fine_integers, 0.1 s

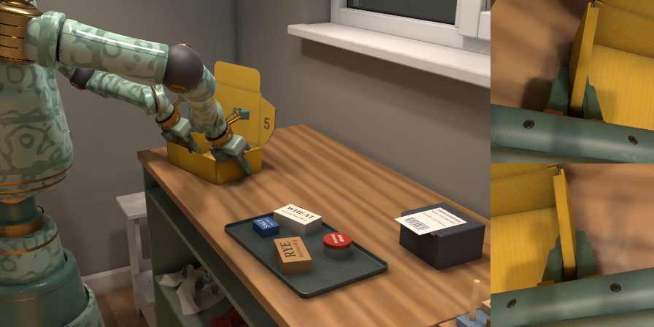R 576 -85 23, 55 15 -82, 32 -95 4, 10. L 512 131 24, 57 14 -81, 27 -96 2, 10. Base. Camera -20 -1463 605, 37 86 -35, 91 -41 -3
57551,-8465,2335,-29024,-5034,-9122,1044,51160,13066,2416,-28987,-4012,-9498,1022,0,0,0

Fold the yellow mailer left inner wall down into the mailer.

57662,-8326,2152,-28871,-5243,-9299,589,51103,13285,641,-28886,-3892,-10003,882,6,4,2
